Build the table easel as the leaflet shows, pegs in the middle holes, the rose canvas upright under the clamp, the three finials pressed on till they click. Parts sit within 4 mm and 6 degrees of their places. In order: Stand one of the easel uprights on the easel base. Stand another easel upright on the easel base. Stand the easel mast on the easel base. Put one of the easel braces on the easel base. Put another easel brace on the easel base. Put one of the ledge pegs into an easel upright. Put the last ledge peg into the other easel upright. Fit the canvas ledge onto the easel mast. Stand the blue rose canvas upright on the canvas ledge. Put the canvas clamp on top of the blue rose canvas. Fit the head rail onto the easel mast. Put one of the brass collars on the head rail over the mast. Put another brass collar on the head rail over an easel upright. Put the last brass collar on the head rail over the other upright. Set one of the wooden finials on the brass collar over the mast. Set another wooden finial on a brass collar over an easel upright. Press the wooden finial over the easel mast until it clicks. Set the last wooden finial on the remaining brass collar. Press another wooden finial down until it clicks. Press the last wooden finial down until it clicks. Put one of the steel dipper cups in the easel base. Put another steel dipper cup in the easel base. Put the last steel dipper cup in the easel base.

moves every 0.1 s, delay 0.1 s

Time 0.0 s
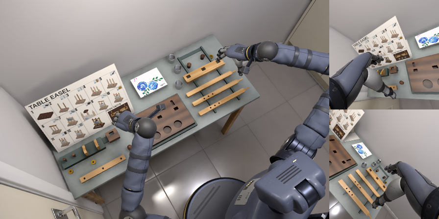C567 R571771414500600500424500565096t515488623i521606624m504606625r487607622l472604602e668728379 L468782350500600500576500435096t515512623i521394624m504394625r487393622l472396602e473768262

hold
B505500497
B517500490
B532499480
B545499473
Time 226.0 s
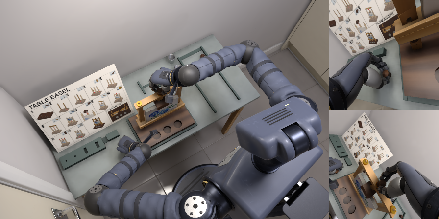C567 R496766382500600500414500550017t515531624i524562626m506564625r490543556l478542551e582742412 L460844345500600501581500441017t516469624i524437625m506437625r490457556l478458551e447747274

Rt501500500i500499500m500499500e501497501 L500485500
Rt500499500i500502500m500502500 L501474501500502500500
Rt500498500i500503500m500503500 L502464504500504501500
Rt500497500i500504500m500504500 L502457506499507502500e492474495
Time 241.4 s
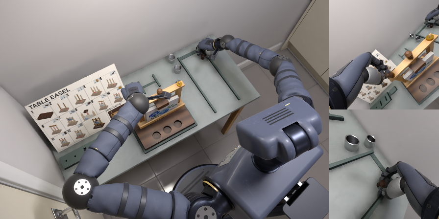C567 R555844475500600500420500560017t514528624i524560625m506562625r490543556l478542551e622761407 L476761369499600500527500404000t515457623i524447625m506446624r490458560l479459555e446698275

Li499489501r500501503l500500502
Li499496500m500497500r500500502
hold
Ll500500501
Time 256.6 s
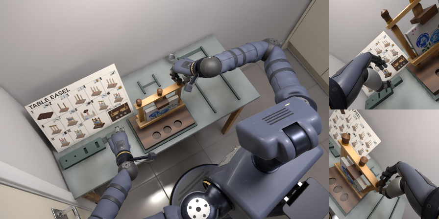C567 R517766394499600501422499562020t515529625i524564626m506564625r490540566l479539560e604744416 L457799341487593535531537413038t515480624i523427626m506427625r490459566l478460559e447728234

Rt500505499i500497499m500499499
Rt500511498i500495499m500499499r500501498l500500498
Rt500510498i500496499r500500497
Ri499495499m500497499r500500497l501500497
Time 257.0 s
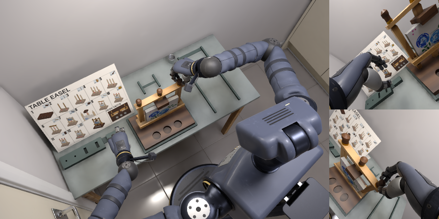C567 R517766394499600501422499562018t515530625i524563626m506562626r490540565l479539559e604744416 L457799341487593535531537413038t515480624i523427626m506427625r490459566l478460559e447728234

Rt501508498r500500497
Rr500500497l501501497
Rr500500497
hold
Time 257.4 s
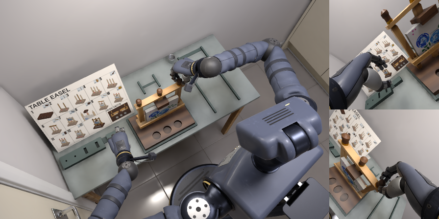C567 R517766394499600501422499562017t515530625i524563626m506562626r490540561l479540555e604744416 L457799341487593535531537413038t515480624i523427626m506427625r490459566l478460559e447728234

Rm500497498r500501497l500500498
R500499500
R500497500
R500496500m500497499r500501498l500501499
Rt501509497i499494498l500501499
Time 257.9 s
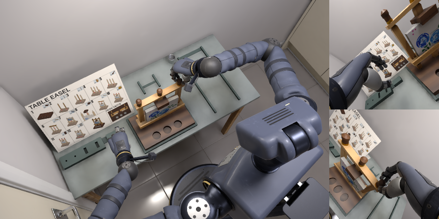C567 R517766394499600500422499562017t515530625i524563626m506562625r490541558l479540553e604744416 L457799341487593535531537413038t515480624i523427626m506427625r490459566l478460559e447728234

Rt501511497i499493498m500496499l500501499
Rt501512497r499501499l500501499
hold
R500500499r500501499
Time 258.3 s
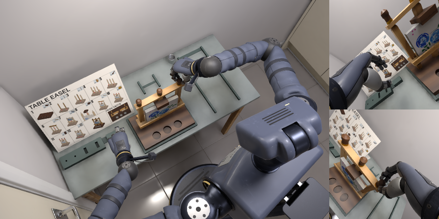C567 R517766394499600501422499562017t515531624i524563626m506562625r490542557l478542552e604743416 L457799341487593535531537413038t515480624i523427626m506427625r490459566l478460559e447728234

R500502499m500495498r500501499
R500502500t500506498i499496499m500497499
R500501500t500501500i500499500m500499500r500499500
Rt500499500i500501500m500502500
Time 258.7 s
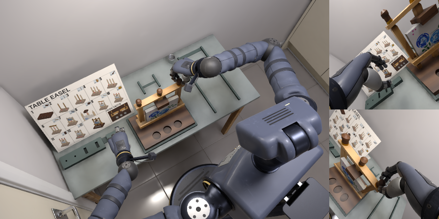C567 R517766394499600501422499562018t515530625i524563626m506562625r490543556l478542551e604744416 L457799341487593535531537413038t515480624i523427626m506427625r490459566l478460559e447728234

Rt500498500i500503500m500503500
Rt500497500i500504500m500504500
Rt500493500i500507500m500507500r500500502l500499501
Rt500492500i500508500m500509500l501498503
Rr500499506l501497504
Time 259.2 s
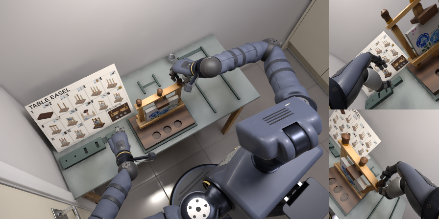C567 R517766394499600501422499562024t515527625i524567626m506566625r490542556l478542551e604744416 L457799341487593535531537413038t515480624i523427626m506427625r490459566l478460559e447728234

Rm500503500r500499504l501499505
Ri499501500
Rr500500502l500500503
Rr500500502
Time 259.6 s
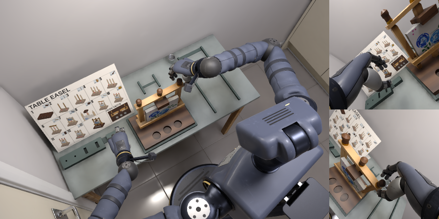C567 R517766394499600501422499562038t515520625i524574626m506573625r490541562l479539557e604744416 L457799341487593535531537413038t515480624i523427626m506427625r490459566l478460559e447728234

Rr500500502l500500502
Rr500500502
Rr500500502
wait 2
R501490500
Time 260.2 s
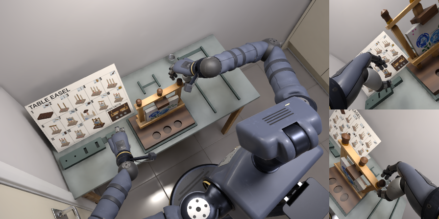C567 R517766394499600501422499562039t515520625i523574626m506573625r490540565l479539559e604744416 L457799341487593535531537413038t515480624i523427626m506427625r490459566l478460559e447728234

R501481501
R502483504500498500500
R503493509501496499500
R505512518503494499500
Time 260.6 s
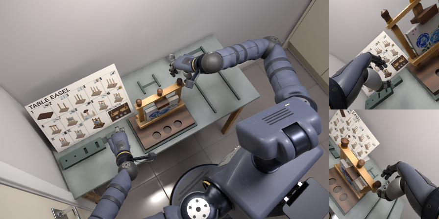C567 R517761395499600501421499561039t515520625i523574626m506573625r490540566l479539559e604741416 L457799341487593535531537413038t515480624i523427626m506427625r490459566l478460559e447728234

R507530526504493500500t500497500i500503500m500504500
R508539530504492500500t500493500i500507500m500508500
R507540531505492500500e531508495
R504541530505493500500m500504500e526507495 Le499498502
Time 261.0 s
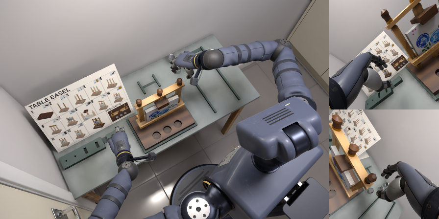C567 R520773407500600507414497551048t515516625i523578626m506579625r490540566l479539559e615744415 L457799341487593535531537413038t515480624i523427626m506427625r490459566l478460559e447728234

R502541530506493500500e520508494
R501541531506493500500
R502540532506494500500
R501540532507494500500
